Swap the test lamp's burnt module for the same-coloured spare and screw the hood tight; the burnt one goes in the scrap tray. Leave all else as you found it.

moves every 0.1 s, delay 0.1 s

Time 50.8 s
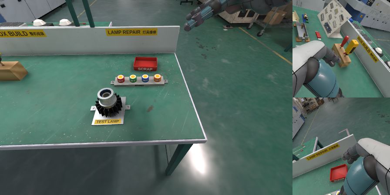C548 R532525355419557516530515594119t521486652i530630654m506630655e650563283 L380529321529558576596482477119t521513652i530370654m506370654e332554196

hold
Ri499500500m500498500
Ri497500500m500476498
Ri494500500m501446482
Ri493500499m502434454
Rm502454449
Rm502481465
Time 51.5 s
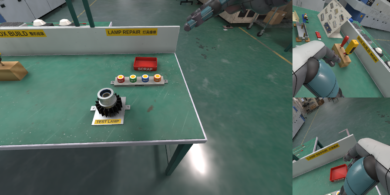C548 R532525355419557516530515594089t521486652i523627654m507564621e650563283 L380529321529558576596482477119t521513652i530370654m506370654e332554196

Rm501495486
Rm500498492
Ri499499500m500500494
R500501500t500503501i499496501m500500496 L500500500501503502500t500497501i500503501m500504500
R499502499500499499500t500507501i500494500 L501499501503508506500t500493501i500507501m500507500
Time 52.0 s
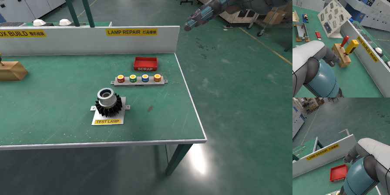C548 R532525355419557516530515594082t521486652i521623655m508554594e649564283 L380529321529558576596482477119t521513652i530371654m506370654e332554196

R499503498500498499500t500510501i500493499 L502498503507515511500t500490501i500510501m500510500
R498503498501498499500t500510500i500492499 L502497504510522514500t500490500i500510500m500510500
R498504498501498499500t500510500i500492499 L502496505512526516500t500490500i500509500m500511500
R498505498501497498500t500510500i500491500 L503495505513528516500t500490500i500510500m500511500
R498506497501496498500t500511500i500490500 L504495506514529516500t500494500i500510500m500511500
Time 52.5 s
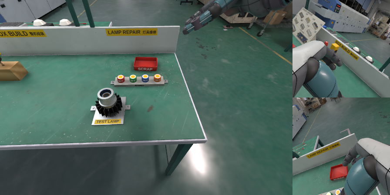C548 R532526354420558514527514595060t522501653i521610654m508554593e650564283 L382527323542556572583509445092t522498653i530386655m506386654e338572192

R497507497501496498500t500511500i500489500 L504495506515529515500t500495500i500503500m500505500
R497507496501496498500t500511500i500489500 L504496506516528514500t500495500i500503500m500503500
R497508496501495497500t500511500i500495500 L504497506517528513500t500499500i500499500m500501500
R497508496501495497500t500503500i500500501 L503497506517527513500t500492500i500506500m500504500
R497508496501495497500t500506499i501491499m500500498 L503496506517526512500t500498500i500501500m500501500
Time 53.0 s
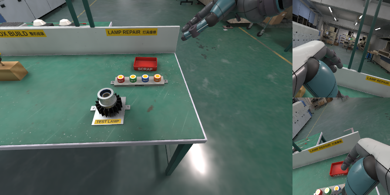C548 R530530352422562509520511597037t522518653i521596655m508554593e651565281 L385525326561552559540545420078t522491653i530393655m506394654e345586188

R497509496501495497500t500499500i500497500m500501500 L504496506517526511500t500494500i500502500m500502500
R497509496501495497500t500503500m500500501 L504497506518527511500t500502500i500499500m500499500e506518540
R496509496501495497500t500507500i500495500m501500500 L505497506519528511500
R496509496501495498500t500500501i500501500m500500501 L506497506519529510500
R496509495501495498500t500501500 L506497506519528510500t500501500
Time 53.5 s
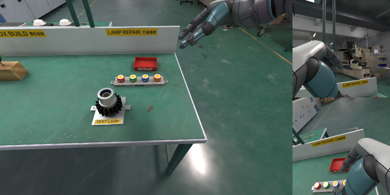C548 R528535350425566504512508599028t522524653i522590655m509554593e651566280 L388523328574551543490573432073t522489653i530395655m506395654e347593203

R497509495501495497500t500499500 L506498505520528509500
R497509495501495497500 L506498505520529509500
R496509496501495497500 L506499506520529508500
R496509496502495497500m500500499 L509499506520529509500
R496509495502494497500 L518500507520527512500
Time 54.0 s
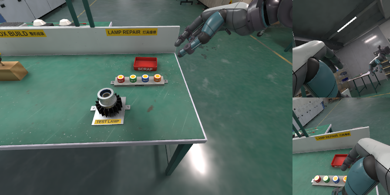C548 R527540347429570499504505600031t522523653i522594655m508554593e651567279 L392522330583551522454585476074t522489653i530395655m506395654e351594234

R497509495501494497500 L527502508519525515500
R497509495501495498500 L532506507518525516500
R497509495501495498500 L533511505518525517500
R496509495501495497500 L533515503518525516500
R496509496501495497500 L534516502517526515500e512480536
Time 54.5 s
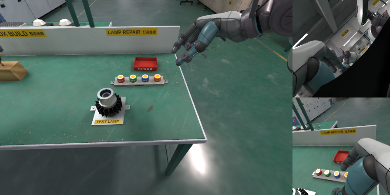C548 R525545344433574494494503600031t522523653i522594655m508555593e651568278 L406526332573568506434569531074t522489653i530395655m506395654e359587263

R496509496501495497500 L535517502516527515500e500471525
R497508495501495497500 L534516501516526515500e493464518
R497507495502495498500 L532515501514525513500e486456511
R497507496501496498500 L529513501512523511500e480445505
R498507497501496498500 L527513500511522511500e480440503
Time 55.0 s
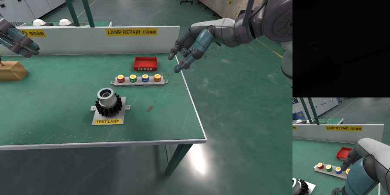C548 R523550342437577490485501599031t522523653i522594655m508554593e651569278 L423536332555583497447538576074t522489653i530395655m506395654e359571276

R498505497501497498500 L525513500510521510500e485439504
R498505497501497499500 L525513501510520509500e492441508
R498504498500498499500 L525513501509520509500e498443510
R499504498500498499500 L525513500508520509500e504446513
R499503498501498499500 L526513500508520509500e510448516
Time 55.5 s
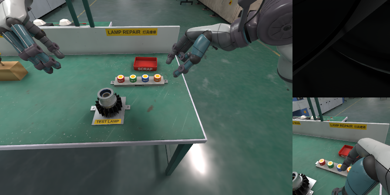C548 R522552341440579487480501598031t522523653i522594655m508554593e650570279 L435543333538592494476516596074t522489653i530395655m506395654e353541280

R499503498501498499500 L528514500509522510500e517448520
R499502499500498499500 L530515501509525511500e523446522
R499503499500499499500e500497500 L533516500508528512500e531447526
R499503499501499499500e499502501 L535518500508529513500e538450529
L534518500507529513500e542456528
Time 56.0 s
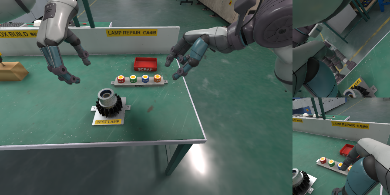C548 R521555340442581486477500597031t522523653i522594655m508554593e650569279 L449552333517598495519501598074t522489653i530395655m506395654e364514291

L530515500506529511500e543458524
L522511499504524508500e535467517
L515507499503518506500e526476511
L507504500502511503500e514486505
Le506495502
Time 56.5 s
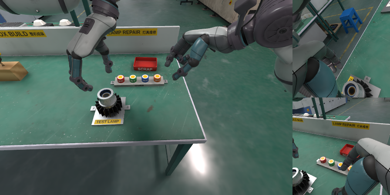C548 R521554340443581487477500597031t522523653i522594655m508554593e650570279 L460558333500600499558500581074t522489653i530395655m506395654e382495302

hold
hold
L503513498500503500500t500499500i500499500m500501500e503494500
L505526497500507500500t500498500i500500499e507495503
L505532497500510500500t500494500i500502500m500502500e507503506
